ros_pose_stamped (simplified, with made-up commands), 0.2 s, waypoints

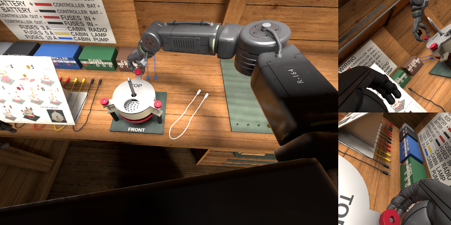R 601 52 986, -1 -2 -100, 58 82 -2, 22, tips 12 22 104, 20 58 106, 5 57 105, -8 34 53, -18 33 48. L 340 441 1032, 37 -21 -91, -78 45 -42, 32, tips 13 -17 105, 20 -62 105, 5 -61 105, -8 -34 56, -18 -33 50. Base. Camera 119 -9 1445, 49 -7 -87, -15 -99 0
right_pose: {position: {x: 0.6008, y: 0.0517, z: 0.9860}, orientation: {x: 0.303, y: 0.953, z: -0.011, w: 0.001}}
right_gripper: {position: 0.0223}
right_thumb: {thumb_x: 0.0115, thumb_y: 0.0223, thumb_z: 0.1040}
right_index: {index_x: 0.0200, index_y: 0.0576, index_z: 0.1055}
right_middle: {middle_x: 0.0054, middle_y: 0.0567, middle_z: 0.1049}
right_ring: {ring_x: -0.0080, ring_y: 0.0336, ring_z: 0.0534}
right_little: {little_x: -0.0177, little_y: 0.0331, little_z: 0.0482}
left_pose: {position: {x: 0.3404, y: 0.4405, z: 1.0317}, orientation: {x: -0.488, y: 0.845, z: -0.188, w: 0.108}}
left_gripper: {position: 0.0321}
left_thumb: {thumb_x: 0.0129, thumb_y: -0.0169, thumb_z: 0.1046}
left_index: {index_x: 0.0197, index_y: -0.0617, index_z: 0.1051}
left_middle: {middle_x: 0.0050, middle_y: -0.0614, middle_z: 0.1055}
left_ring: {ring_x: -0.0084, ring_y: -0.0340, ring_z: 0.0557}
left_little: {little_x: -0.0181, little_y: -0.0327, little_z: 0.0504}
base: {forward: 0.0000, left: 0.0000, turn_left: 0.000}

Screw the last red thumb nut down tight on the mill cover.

right_pose: {position: {x: 0.5998, y: 0.0535, z: 0.9861}, orientation: {x: 0.543, y: 0.840, z: -0.004, w: 0.000}}
right_gripper: {position: 0.0073}
right_thumb: {thumb_x: 0.0138, thumb_y: 0.0355, thumb_z: 0.1004}
right_index: {index_x: 0.0186, index_y: 0.0495, index_z: 0.1035}
right_middle: {middle_x: 0.0054, middle_y: 0.0499, middle_z: 0.1029}
right_ring: {ring_x: -0.0080, ring_y: 0.0337, ring_z: 0.0517}
right_little: {little_x: -0.0177, little_y: 0.0331, little_z: 0.0468}
left_pose: {position: {x: 0.3407, y: 0.4414, z: 1.0314}, orientation: {x: -0.488, y: 0.845, z: -0.188, w: 0.108}}
left_gripper: {position: 0.0319}
left_thumb: {thumb_x: 0.0130, thumb_y: -0.0166, thumb_z: 0.1045}
left_index: {index_x: 0.0200, index_y: -0.0624, index_z: 0.1049}
left_little: {little_x: -0.0179, little_y: -0.0326, little_z: 0.0505}
